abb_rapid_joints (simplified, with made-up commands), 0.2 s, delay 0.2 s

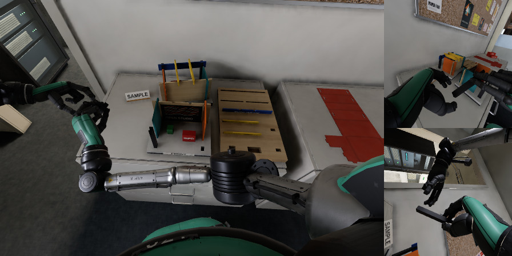R joints 43 -10 -86 65 -70 -79 52, 517 154 917, 88 -44 -17, 44 63 64, 7, tips 15 36 125, 24 58 125, 6 57 126, -10 42 57, -22 42 51. L joints 69 19 -5 9 77 -94 -54, 574 222 885, -42 -64 -64, -74 65 -17, 45, tips 15 -17 125, 24 -77 125, 6 -77 126, -10 -41 66, -21 -39 60. Torso joints 274. Base. Head -14 50. Camera 114 -19 1318, 55 -16 -82, -25 -97 2
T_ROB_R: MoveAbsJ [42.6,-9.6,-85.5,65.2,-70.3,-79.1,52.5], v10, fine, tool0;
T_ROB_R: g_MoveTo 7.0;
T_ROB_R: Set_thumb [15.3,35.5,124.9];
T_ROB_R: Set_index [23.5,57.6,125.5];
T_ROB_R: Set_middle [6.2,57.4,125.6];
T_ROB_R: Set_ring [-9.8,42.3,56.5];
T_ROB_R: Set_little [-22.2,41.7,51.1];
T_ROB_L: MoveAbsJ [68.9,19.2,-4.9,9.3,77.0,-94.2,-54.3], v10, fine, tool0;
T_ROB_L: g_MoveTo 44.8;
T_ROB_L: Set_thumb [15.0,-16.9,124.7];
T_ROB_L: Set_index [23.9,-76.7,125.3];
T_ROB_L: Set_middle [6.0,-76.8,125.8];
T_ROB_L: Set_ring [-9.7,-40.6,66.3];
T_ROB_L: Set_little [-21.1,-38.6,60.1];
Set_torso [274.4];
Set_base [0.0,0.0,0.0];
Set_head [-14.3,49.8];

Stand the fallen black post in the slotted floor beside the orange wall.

T_ROB_R: MoveAbsJ [45.8,-5.1,-86.0,76.0,-64.5,-79.3,44.0], v300, fine, tool0;
T_ROB_R: g_MoveTo 0.0;
T_ROB_R: Set_thumb [17.2,53.4,118.9];
T_ROB_R: Set_index [22.1,49.7,122.7];
T_ROB_R: Set_middle [5.6,48.7,121.6];
T_ROB_R: Set_ring [-9.9,41.7,56.9];
T_ROB_R: Set_little [-21.7,41.8,51.6];
T_ROB_L: MoveAbsJ [51.7,23.8,-3.9,39.6,84.5,-97.3,-40.6], v800, fine, tool0;
T_ROB_L: g_MoveTo 44.9;
T_ROB_L: Set_thumb [15.1,-17.0,124.8];
T_ROB_L: Set_index [23.9,-77.1,125.2];
T_ROB_L: Set_middle [6.0,-76.9,125.7];
T_ROB_L: Set_ring [-9.8,-40.7,66.5];
T_ROB_L: Set_little [-20.9,-38.6,60.0];
Set_base [-0.2,0.2,0.0];
